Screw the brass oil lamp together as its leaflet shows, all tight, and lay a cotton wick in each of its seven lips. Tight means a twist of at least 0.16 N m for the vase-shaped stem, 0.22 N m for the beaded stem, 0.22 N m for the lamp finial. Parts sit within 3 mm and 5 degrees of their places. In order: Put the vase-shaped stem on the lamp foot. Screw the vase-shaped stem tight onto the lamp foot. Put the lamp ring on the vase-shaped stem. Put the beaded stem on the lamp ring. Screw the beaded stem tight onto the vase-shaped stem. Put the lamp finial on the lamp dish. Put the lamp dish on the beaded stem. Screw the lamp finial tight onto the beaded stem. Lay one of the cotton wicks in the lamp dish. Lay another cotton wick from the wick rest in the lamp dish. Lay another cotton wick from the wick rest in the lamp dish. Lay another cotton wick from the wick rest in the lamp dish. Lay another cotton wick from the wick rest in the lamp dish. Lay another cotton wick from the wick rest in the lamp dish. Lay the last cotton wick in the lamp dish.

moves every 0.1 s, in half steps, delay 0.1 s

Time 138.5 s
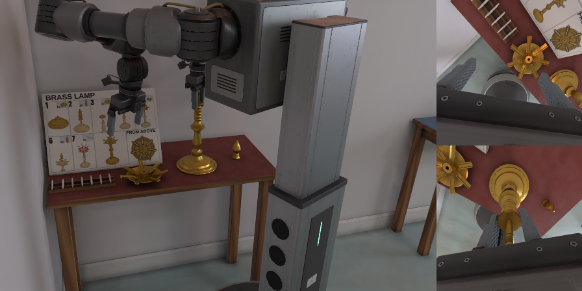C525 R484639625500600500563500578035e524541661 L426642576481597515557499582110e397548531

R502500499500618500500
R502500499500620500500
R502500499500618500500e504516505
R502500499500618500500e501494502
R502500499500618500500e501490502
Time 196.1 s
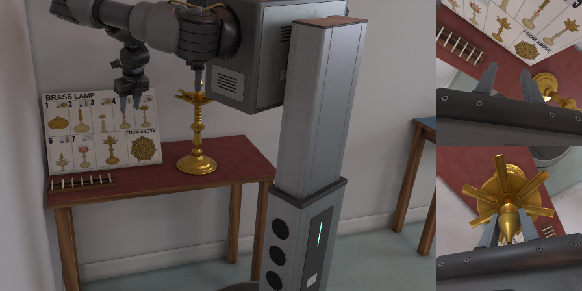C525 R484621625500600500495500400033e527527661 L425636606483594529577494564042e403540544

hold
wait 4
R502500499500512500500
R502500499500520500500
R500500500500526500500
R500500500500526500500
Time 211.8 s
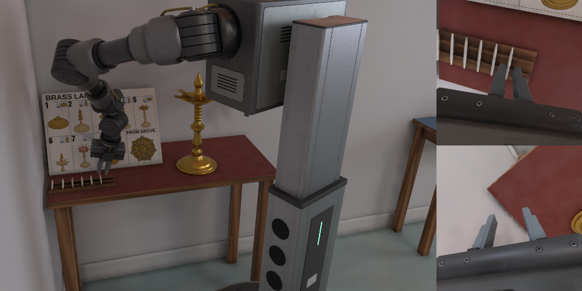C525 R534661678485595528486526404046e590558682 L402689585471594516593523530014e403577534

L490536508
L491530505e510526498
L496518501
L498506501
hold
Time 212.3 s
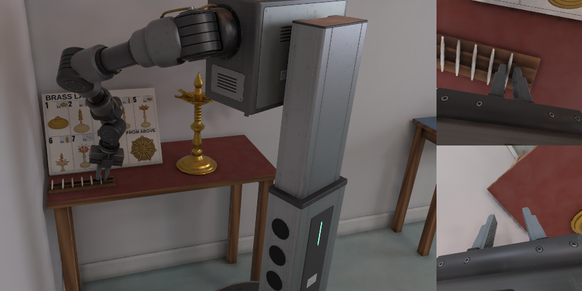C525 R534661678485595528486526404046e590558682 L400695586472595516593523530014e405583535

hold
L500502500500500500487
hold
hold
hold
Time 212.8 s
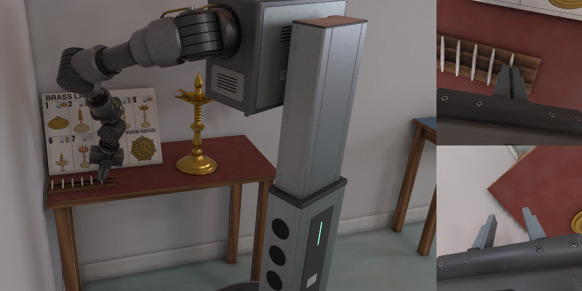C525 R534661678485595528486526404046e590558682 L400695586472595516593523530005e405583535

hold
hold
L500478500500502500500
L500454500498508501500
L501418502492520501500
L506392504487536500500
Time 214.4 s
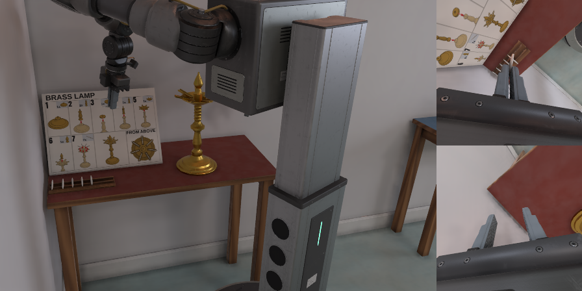C525 R534661678485595528486526404046e590558682 L413628598484598509563518424005e404531542

L587432568484576497500e563440568
L596446571486576497500e572450576
L605462572488574496500
L612476574490572495500
L618490572490570497500
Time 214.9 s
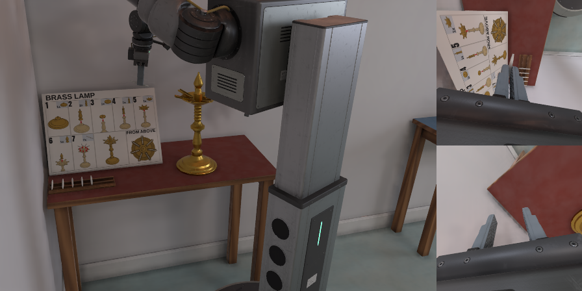C525 R534661679485595528486526404046e590558682 L436614615491599505504506400005e419517559

L622500570492568496500
L623510563494560496500
L618520555494552496500
L595526540497538497500
L565530525499524496500
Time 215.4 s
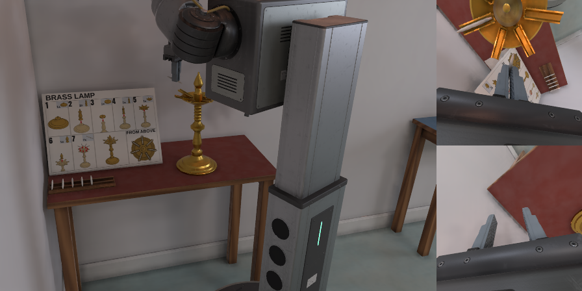C525 R535661679485595528486526404046e590558682 L468617631496600502451499413005e446519580

L530520512
L508508504
L499500498500500500500
hold
hold
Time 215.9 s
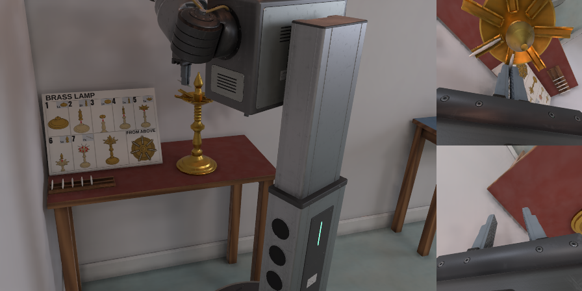C525 R534661678485595528486526404046e590558682 L472619633497600502447500415005e448521582

L501520502
L498538501
L498540501
L496526501
hold
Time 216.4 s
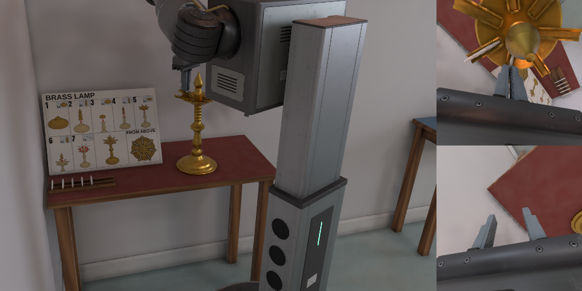C525 R534661679485595528486526404046e590558682 L472625633497600501447500415005e449525583

hold
hold
hold
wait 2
L499500498500500500510
L499500498500500500509
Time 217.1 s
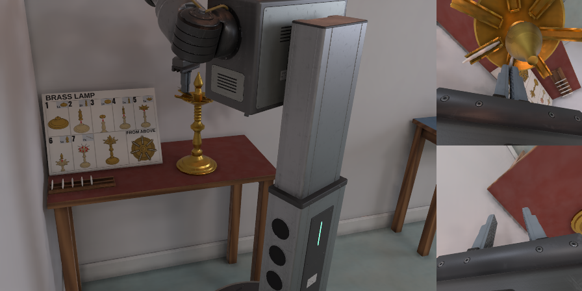C525 R534661679485595528486526404046e590558682 L472626633497600502447500415005e448526584

hold
L500500500
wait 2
L499476498500498500500
L494452496501492502500
L471442485503480501500
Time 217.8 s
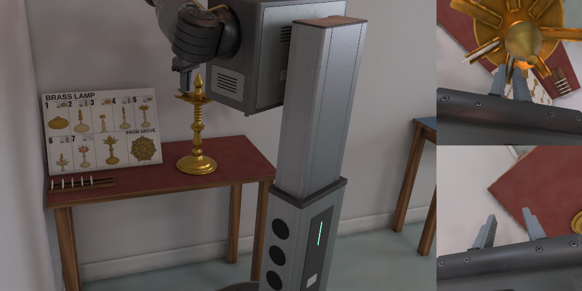C525 R534661679485595528486526404046e590558682 L472623633497600502448500414014e448523582

L445456471503470503500
L414480457505454502500
L393506446506444504500
L386530439508434504500
L393540441510432505500
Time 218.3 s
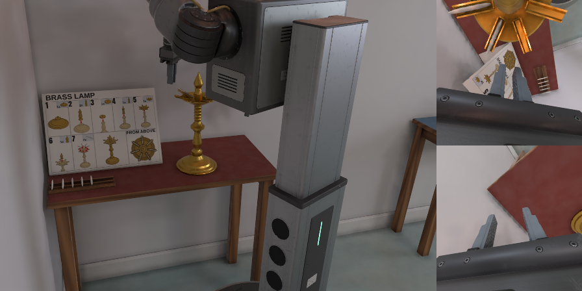C525 R535661679485595528486526404046e590558682 L456617625494600504476502403014e435519574

L401550440510428505500
L406554441512426504500
L410560441511424502500
L415562442513424502500e441546445
L417566443516426503500
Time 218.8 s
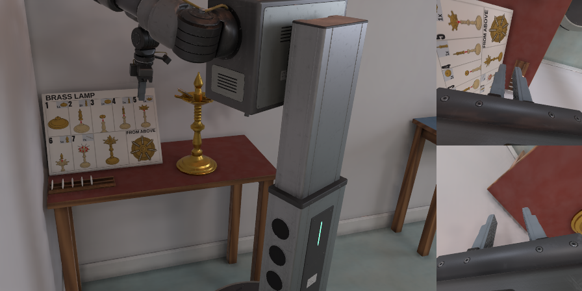C525 R535661679485595528486526404046e590558682 L432629611487599507536512408014e416529559

L422570443518424502500
L426576442518424502500
L428580443519426499500
L433586444519428499500
L436590447521428499500
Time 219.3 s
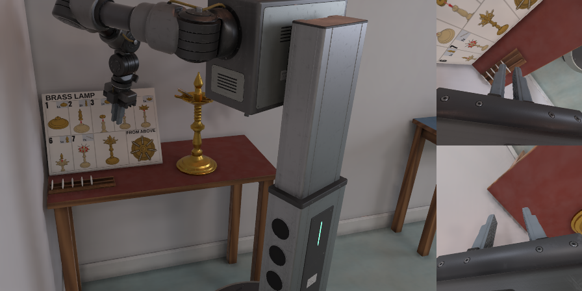C525 R534661679485595528486526404046e590558682 L411649596480597511587523456014e402548542

L444598450521430499500
L447606453522434501500e485582448
L456614461521440499500e496586459
L461616469519446499500
L473600480515460499500
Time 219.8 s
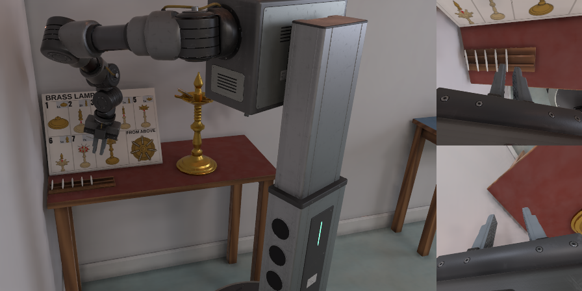C525 R534661678485595528486526404046e590558682 L399672585474596515596525509014e399564532

L483578489510476498500
L493542498506490500500
L500516500
hold
L501500502500500500500
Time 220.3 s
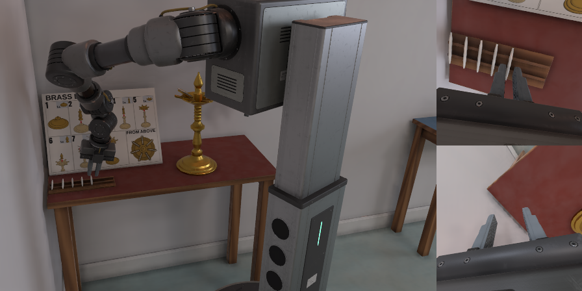C525 R534661678485595528486526404046e590558682 L395689582472595516593522530014e401577529

L501500502
hold
L498508501
L493522505
L490532508
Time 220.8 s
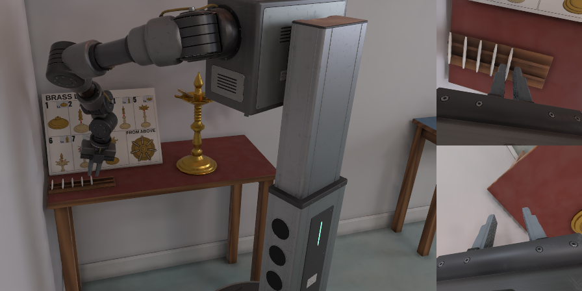C525 R534661678485595528486526404046e590558682 L394690582472595516593522531014e402579530

L490532508
L493524505
hold
L500502500
hold
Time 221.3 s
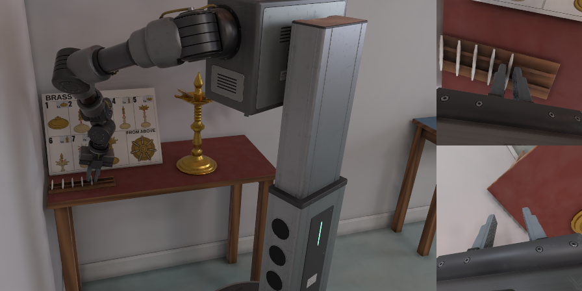C525 R534661678485595528486526404046e590558682 L393695584472595516593522530014e403582532

hold
L500500500500500500486
hold
hold
hold
hold
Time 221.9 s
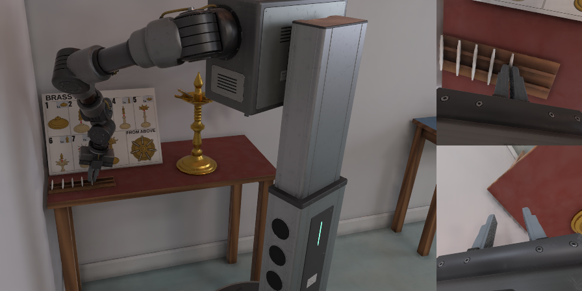C525 R534661678485595528486526404046e590558682 L393695584472595516593522530005e403582532

hold
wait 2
L500480500
L502456499500498500500
L503420501501490497500
L507396502504482494500
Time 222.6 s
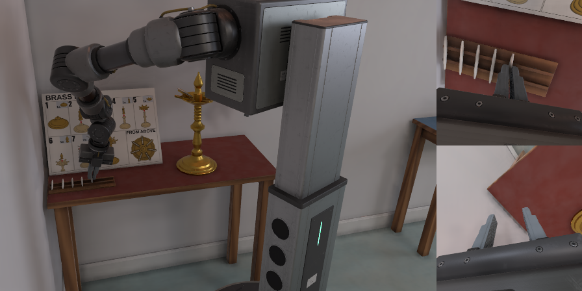C525 R534661679485595528486526404046e590558682 L393692584472595516592522531005e402580531

L509374507505472490500e475422484
L515366512506462487500e479416490
L520362520508454486500e485414501
L527366528507450485500
L533370539507448485500
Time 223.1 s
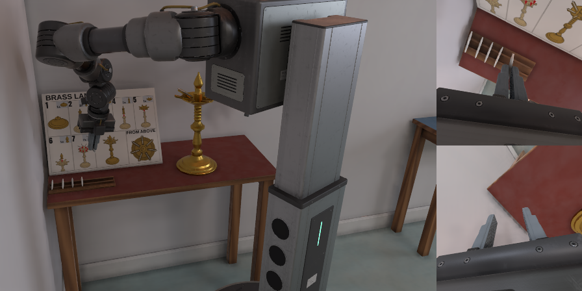C525 R534661678485595528486526404046e590558682 L396659587476596515581511558005e396558527

L542376546506446483500
L552386555506444483500e521422556
L561394563506442483500e532406571
L570404568505440483500e544404580
L577414572503438484500e556410584
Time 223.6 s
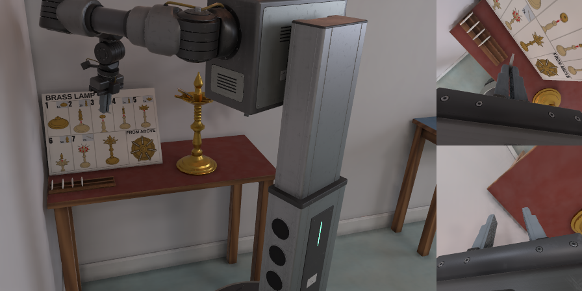C525 R534661678485595528486526404046e590558682 L408630599483598512546497589005e402538541

L586424577503438484500e565420585
L591432580503438484500e573428584
L597442579503440486500e574450579
L601450578502440487500e576470579
L608460575502442487500e583472576
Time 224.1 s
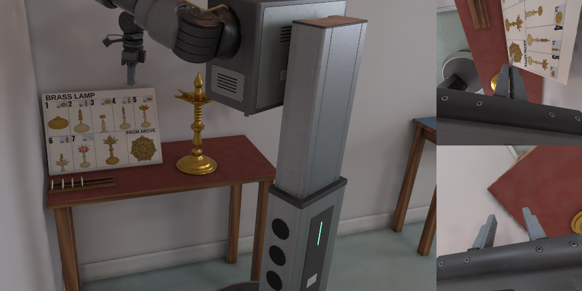C525 R534661679485595528486526404046e590558682 L428614617490599508499492600005e416524557

L610468575500444487500e587484575
L618476572500446487500e594486572
L623482568498448488500e598496569
L625488561498452490500e598506564
L633496554499454492500e596520559
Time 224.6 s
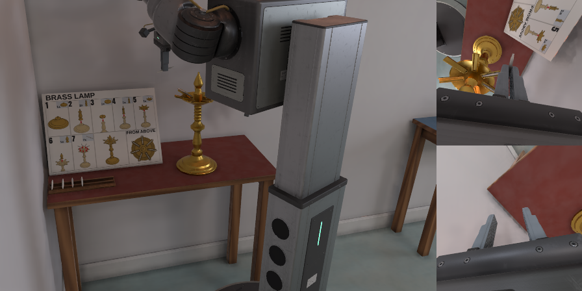C525 R534661679485595528486526404046e590558682 L459606636499600504449496586005e443520579

L636510540499462492500e598516552
L633522521498472494500e589514540
L614536492499484496500
L591548469
L553554459
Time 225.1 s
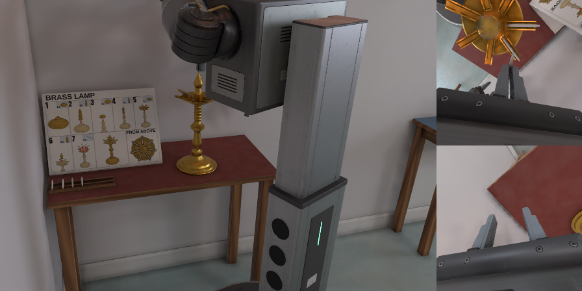C525 R535661679485595528486525404046e590558682 L490611642502600502429500570005e460525588

L522552462
L504532477
L501512491
hold
hold
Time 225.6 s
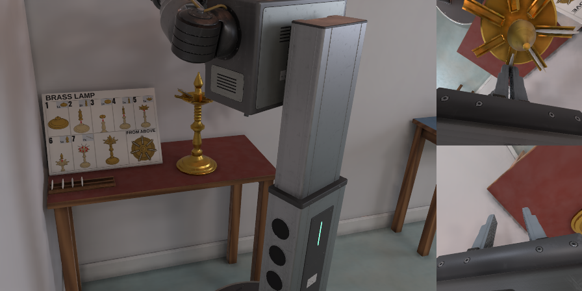C525 R534661679485595528486526404046e590558682 L495619636503600502429500570005e457530588

hold
hold
hold
L497500499
hold
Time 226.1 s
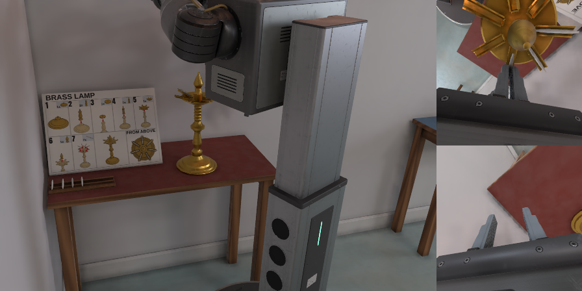C525 R534661679485595528486526404046e590558682 L495619636503600502429500570005e457530588

hold
hold
L498520501
L499538503
L501540502
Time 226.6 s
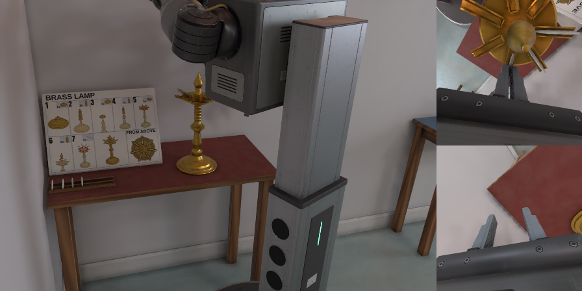C525 R534661678485595528486526404046e590558682 L495622636503600502429500570005e457531588

L500526500
L500512500
hold
hold
hold
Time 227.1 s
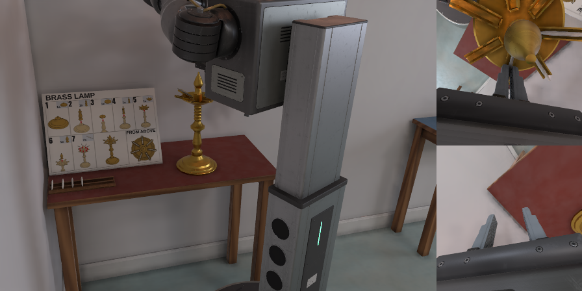C525 R534661678485595528486526404046e590558682 L495626636503600502429500570005e457535589

hold
hold
hold
L501500497
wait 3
L500500500500500500510
L500498500500500500509
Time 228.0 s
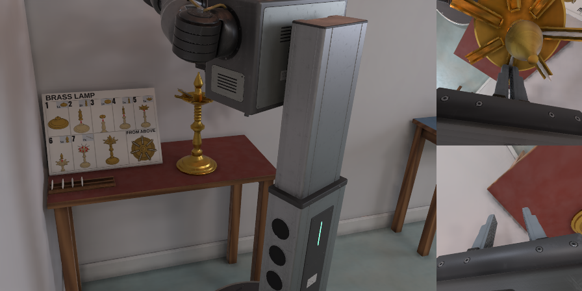C525 R534661679485595528486526404046e590558682 L495626636503600502429500570005e457535589

hold
hold
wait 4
L500472500
L498440501e501452491
L491398503
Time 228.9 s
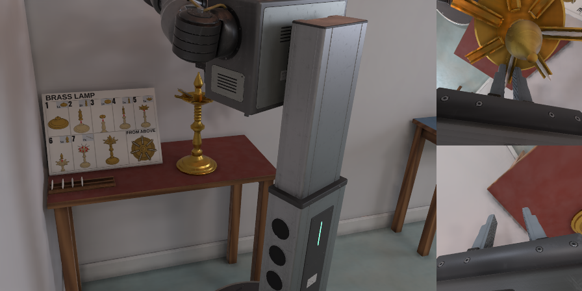C525 R534661679485595528486526404046e590558682 L495625636503600502429500571014e457534589

L480378503
L458384501e488410466
L433412492500502500500e473422461
L403458478501516504500e446448456
L382500462502530506500e421478454
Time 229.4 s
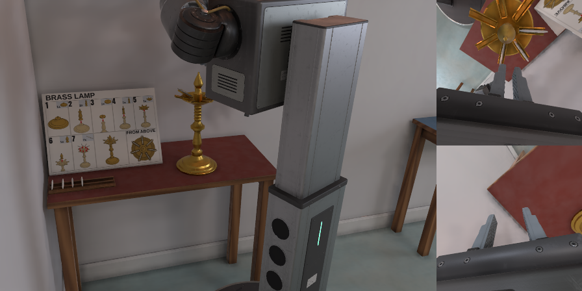C525 R535661678485595528486526404046e590558682 L487600636502600503429500571014e455514582

L371536449503544508500
L371554443502552510500
L377566438502558512500
L384568440502560512500
L387570437501562515500
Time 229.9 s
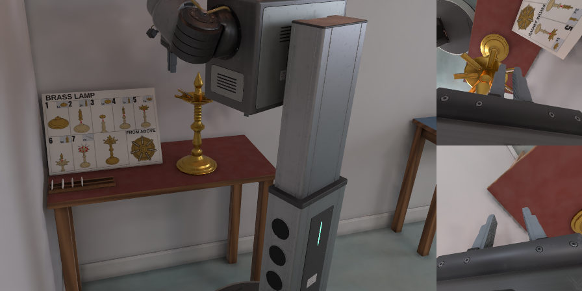C525 R534661678485595528486526404046e590558682 L454609623496600505465494593014e429515567

L390570438499564515500
L391572435497568516500
L394576437497568516500
L398576435497568516500e431558440
L400578436496568518500e423586428
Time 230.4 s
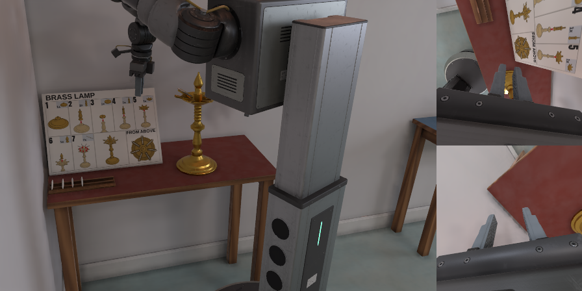C525 R534661679485595528486526404046e590558682 L430625609489599508516493599014e417521557

L400582436494568519500e423602417
L402588436492568520500e436604417
L406594436492566518500e452590428
L414600440492562518500e463586428
L420610444492560518500e474590435
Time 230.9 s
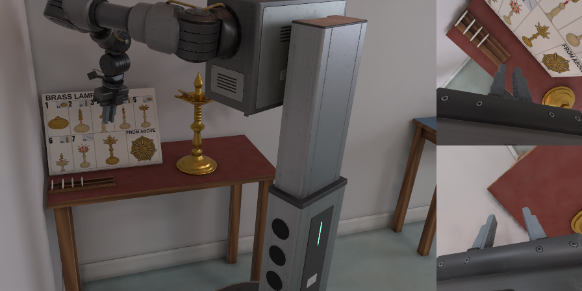C525 R534661678485595528486526404046e590558682 L404649592479597513571506570014e399547536

L430618449492556518500e483594442
L442628457492550518500e497606456
L456632467493542515500e507602472
L470618477495528510500
L483592487498516505500e516568498
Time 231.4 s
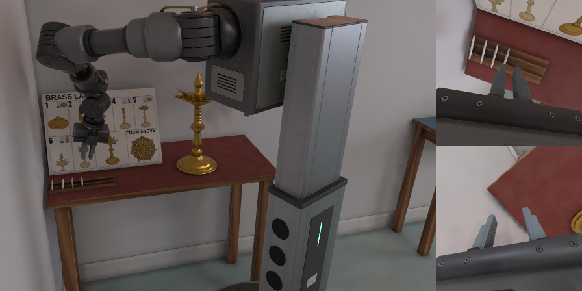C525 R534661678485595528486526404046e590558682 L389679581472595515591521534014e398571527

L493550498501506502500e511542496
L501520502
hold
hold
hold
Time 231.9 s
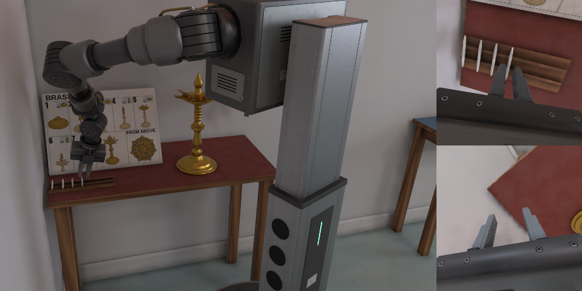C525 R534661678485595528486526404046e590558682 L387689579472595516593523530014e400577526

hold
hold
L501500502
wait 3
L494514502
L489528506
L488534507
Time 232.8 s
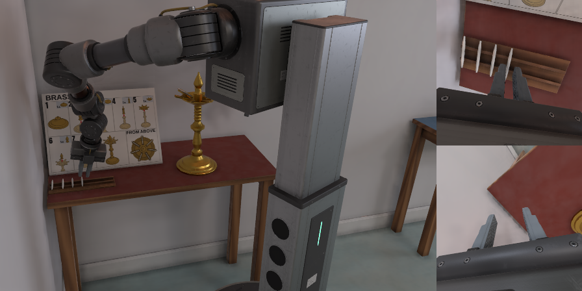C525 R534661678485595528486526404046e590558682 L387689580472595516593523530014e400577527

L489530506
L494518502
hold
hold
hold
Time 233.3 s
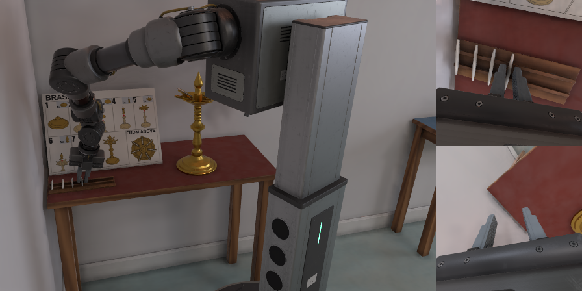C525 R534661679485595528486526404046e590558682 L385695581472595516593522530014e402582529

hold
hold
L499502498
hold
hold
L499502498500500500486
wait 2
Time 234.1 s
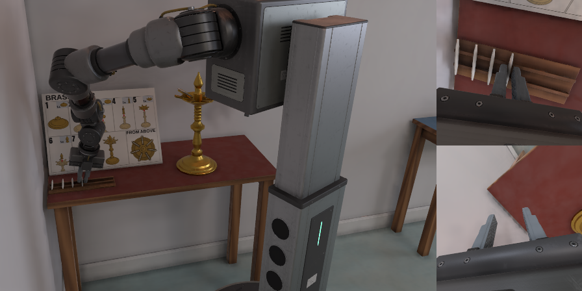C525 R534661679485595528486526404046e590558682 L385695581472594516593522530005e402582529

hold
hold
hold
L500480500
L500454500
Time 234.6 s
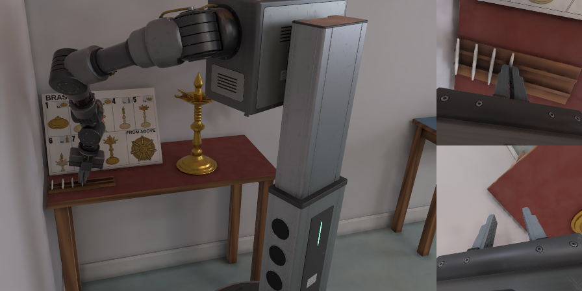C525 R534661678485595528486526404046e590558682 L385695581472595516593523530005e402582529

L503416501501496497500
L510388503501490496500
L519368506501482491500
L529360511502476489500e479408490
L543358514502472487500
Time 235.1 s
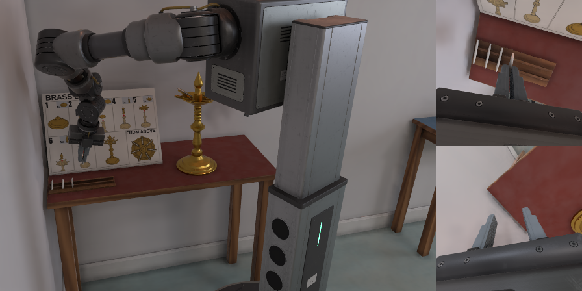C525 R534661678485595528486526404046e590558682 L387671582474595516591519538005e397568524

L557364517501468485500
L575372519501466485500
L589380521501464485500
L602392522499462485500e521416556
Re494494500 L613402525498462484500e532398571
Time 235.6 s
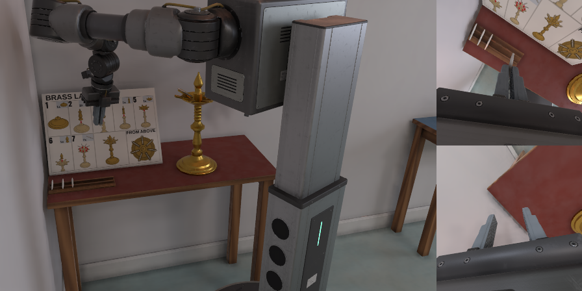C525 R534661678485595528486526404046e590558682 L407637587482598512576506565005e396545529

L623414523498460484500e540404575
L632422524498460484500e546414575
L637438520496460484500e554428578
L641448519496460484500e558444577
L645458519497462486500e560462578
